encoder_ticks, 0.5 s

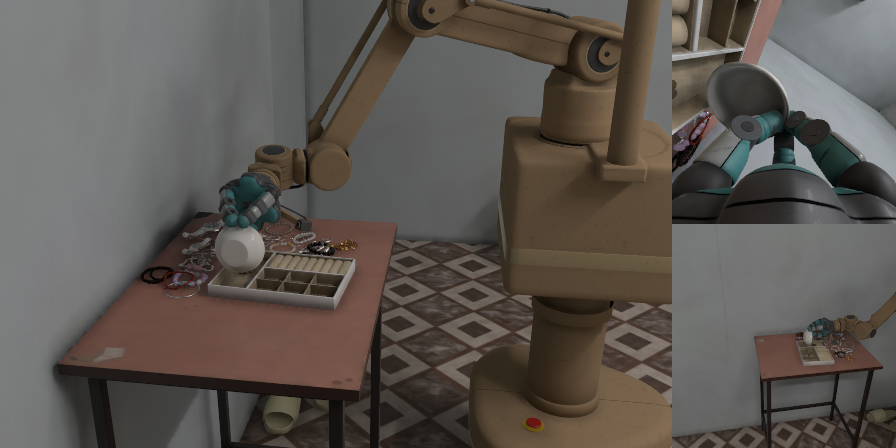R joints -22 76 148 83 66 -87, 620 455 845, 3 99 -12, 1 12 99, 0, tips 0 -12 118, 9 5 119, -9 5 119. Torso joints 71. Camera 282 1538 1290, 15 -92 -37, -99 -16 -1
1795,2910,3734,2987,2799,1062,0,0,-12,118,9,5,119,-9,5,119,71

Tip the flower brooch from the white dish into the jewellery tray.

1802,2952,3753,3078,2804,1024,0,1,2,107,1,-3,111,-3,-1,113,71
